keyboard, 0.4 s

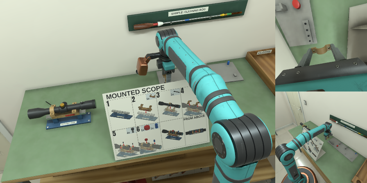R 90 787 853, 1 100 0, 21 0 -98, 62. Base. Camera 1757, -5 72 70, 100 7 0

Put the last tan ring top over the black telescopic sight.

> a104 r13 s34 e1 x4
